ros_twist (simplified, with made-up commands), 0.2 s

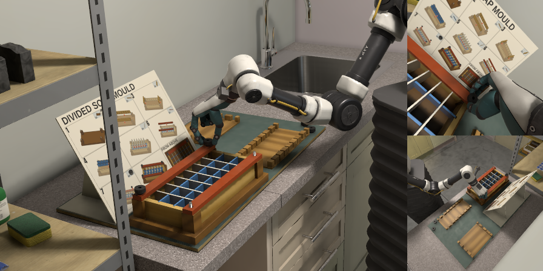R 549 -301 112, 0 1 -100, 67 -75 0, 20, tips 16 28 124, 24 63 126, 7 64 125, -10 41 61, -21 40 55. Base. Camera 1240 1172 815, -39 -84 -39, -90 44 -6

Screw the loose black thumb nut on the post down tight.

twist: {linear: {x: -0.002, y: -0.002, z: -0.002}, angular: {x: 0.00, y: 0.00, z: -2.01}}
gripper: {position: 0.005}
thumb: {thumb_x: 0.000, thumb_y: 0.000, thumb_z: 0.000}
index: {index_x: 0.000, index_y: 0.000, index_z: 0.000}
middle: {middle_x: 0.000, middle_y: 0.000, middle_z: 0.000}
ring: {ring_x: 0.000, ring_y: 0.000, ring_z: 0.000}
little: {little_x: 0.000, little_y: 0.000, little_z: 0.000}
cmd_vel: {linear: {x: 0.000, y: 0.000}, angular: {z: 0.00}}
